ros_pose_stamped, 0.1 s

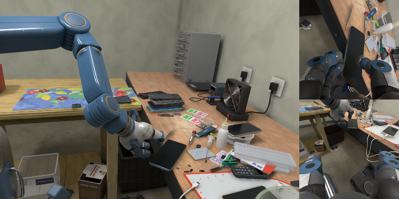R 367 -99 67, 57 70 -42, 78 -62 3, 115, tips 0 -72 116, 15 70 117, -15 70 117. L 548 170 43, 70 22 -68, 71 -34 62, 27, tips 0 26 116, 15 -23 117, -15 -24 117. Camera 392 -388 417, 23 91 -35, 97 -22 7
right_pose: {position: {x: 0.3671, y: -0.0993, z: 0.0673}, orientation: {x: -0.755, y: -0.374, z: -0.491, w: 0.223}}
right_gripper: {position: 0.1146}
right_thumb: {thumb_x: 0.0000, thumb_y: -0.0716, thumb_z: 0.1158}
right_index: {index_x: 0.0153, index_y: 0.0704, index_z: 0.1174}
right_middle: {middle_x: -0.0153, middle_y: 0.0704, middle_z: 0.1174}
left_pose: {position: {x: 0.5477, y: 0.1695, z: 0.0428}, orientation: {x: 0.727, y: 0.557, z: 0.377, w: 0.138}}
left_gripper: {position: 0.0267}
left_thumb: {thumb_x: 0.0000, thumb_y: 0.0256, thumb_z: 0.1157}
left_index: {index_x: 0.0150, index_y: -0.0235, index_z: 0.1172}
left_middle: {middle_x: -0.0149, middle_y: -0.0238, middle_z: 0.1174}

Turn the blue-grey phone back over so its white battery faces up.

right_pose: {position: {x: 0.3671, y: -0.0992, z: 0.0673}, orientation: {x: -0.754, y: -0.374, z: -0.491, w: 0.223}}
left_pose: {position: {x: 0.5311, y: 0.1665, z: 0.0334}, orientation: {x: 0.693, y: 0.536, z: 0.433, w: 0.213}}
left_gripper: {position: 0.0234}
left_thumb: {thumb_x: 0.0000, thumb_y: 0.0235, thumb_z: 0.1145}
left_index: {index_x: 0.0150, index_y: -0.0220, index_z: 0.1160}
left_middle: {middle_x: -0.0149, middle_y: -0.0218, middle_z: 0.1162}
